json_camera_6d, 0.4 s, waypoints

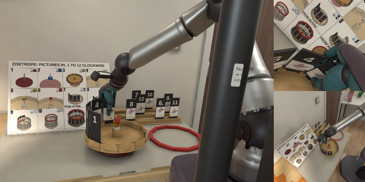R -120 80 970, -4 96 28, -56 -25 79, 18, tips 15 30 124, 21 63 126, 4 63 125, -13 63 122, -27 66 109. Base. Camera 460, 8 -96 -26
{"arm": {"position": [-0.120, 0.080, 0.970], "rotation": [-0.830, 0.126, -0.543, -0.556, -0.252, 0.792], "gripper": 0.018, "thumb": [0.015, 0.030, 0.124], "index": [0.021, 0.063, 0.126], "middle": [0.004, 0.063, 0.125], "ring": [-0.013, 0.063, 0.122], "little": [-0.027, 0.066, 0.109]}, "base": [0.000, 0.000, 0.000]}

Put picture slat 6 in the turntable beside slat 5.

{"arm": {"position": [-0.092, -0.012, 0.954], "rotation": [-0.834, 0.121, -0.539, -0.551, -0.251, 0.796], "gripper": 0.018, "thumb": [0.015, 0.031, 0.124], "index": [0.021, 0.063, 0.126], "middle": [0.004, 0.063, 0.125], "ring": [-0.013, 0.064, 0.122], "little": [-0.027, 0.066, 0.109]}, "base": [0.000, 0.000, 0.000]}
